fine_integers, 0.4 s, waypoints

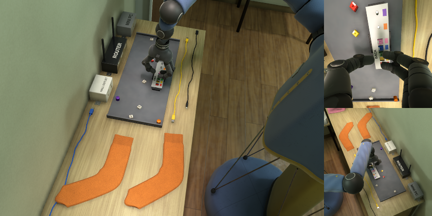R 713 -21 56, 5 1 -100, -99 -10 -5, 16, tips 0 -20 158, 15 19 160, -15 18 159. Camera 314 925 1098, 22 -58 -79, -89 -44 8
71258,-2061,5623,-23023,20729,-474,1628,0,-2010,15842,1517,1915,16049,-1517,1822,15941

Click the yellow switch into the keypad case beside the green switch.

76769,-4816,6779,-17326,25307,-476,1614,0,-2022,15851,1517,1885,16055,-1517,1806,15932
